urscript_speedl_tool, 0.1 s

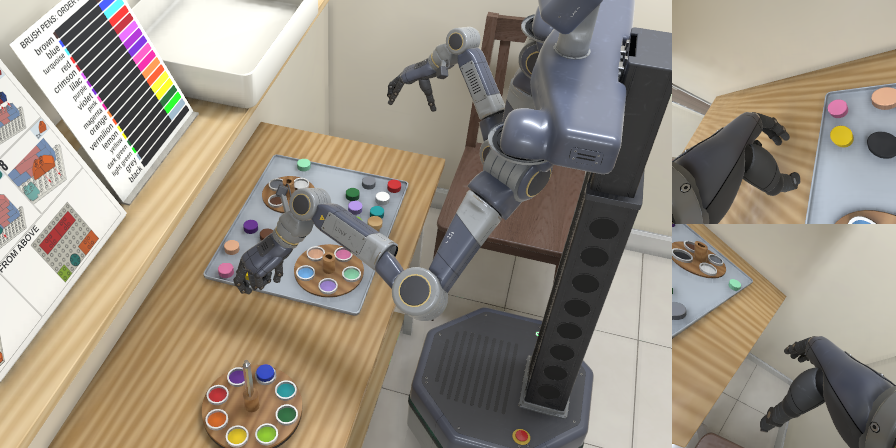R 210 1239 1746, 0 100 0, -95 0 31, 96, tips 15 -12 123, 21 106 124, 4 106 125, -13 107 122, -28 104 102. L -160 1285 1140, 0 100 0, 93 0 38, 52, tips 15 -13 124, 24 -80 125, 6 -80 125, -10 -41 66, -22 -40 58. Base. Camera 1357, 0 70 72, 100 0 0

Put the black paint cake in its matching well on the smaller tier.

speedl(in_tool([0.000, 0.000, 0.000, 0.00, 0.00, 0.00]), a=5) # right
rq_move(0) # right
set_thumb([0.000, 0.000, 0.000]) # right
set_index([0.000, 0.000, 0.000]) # right
set_middle([0.000, 0.000, 0.000]) # right
set_ring([0.000, 0.000, 0.000]) # right
set_little([0.000, 0.000, 0.000]) # right
speedl(in_tool([0.231, 0.069, 0.007, -0.01, -0.01, 0.10]), a=5) # left
rq_move(116) # left
set_thumb([0.000, 0.000, 0.000]) # left
set_index([0.000, 0.000, 0.000]) # left
set_middle([0.000, 0.000, 0.000]) # left
set_ring([0.000, 0.000, 0.000]) # left
set_little([0.000, 0.000, 0.000]) # left
set_base([0.000, 0.000, 0.00])
